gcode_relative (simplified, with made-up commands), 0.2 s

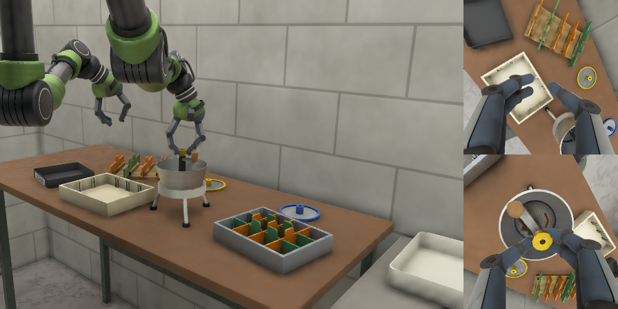R 487 242 197, -15 5 -99, -91 39 15, 20, tips 0 -18 144, 12 20 146, -12 17 145. L 390 505 254, 28 26 -92, 92 -35 18, 22, tips 0 20 145, 12 -19 146, -12 -19 146. Base. Camera -127 -809 497, 58 77 -25, 80 -59 3

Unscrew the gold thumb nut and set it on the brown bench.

T1 G91 G1 X-1.3 Y1.6 Z0.1 A-0.2 B0.2 C23.6 S5.1
T2 G91 G1 X0.0 Y0.0 Z0.0 A0.0 B0.0 C0.0 S21.4
